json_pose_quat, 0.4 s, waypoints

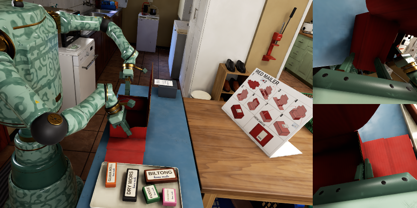R 485 -121 38, 51 -1 -86, 0 -100 2, 3. L 452 117 99, 3 -55 -84, 0 -84 55, 58. Base. Camera 522 -878 628, 8 86 -50, 99 -2 12
{"right": {"position": [0.485, -0.121, 0.038], "rotation": [0.008, 0.965, 0.002, 0.263], "gripper": 0.003}, "left": {"position": [0.452, 0.117, 0.099], "rotation": [0.285, 0.958, 0.006, 0.016], "gripper": 0.058}, "base": [0.000, 0.000, 0.000]}

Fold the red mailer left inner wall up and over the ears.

{"right": {"position": [0.485, -0.122, 0.032], "rotation": [0.016, 0.966, 0.003, 0.257], "gripper": 0.000}, "left": {"position": [0.452, 0.102, 0.065], "rotation": [0.130, 0.991, -0.002, 0.018], "gripper": 0.050}}
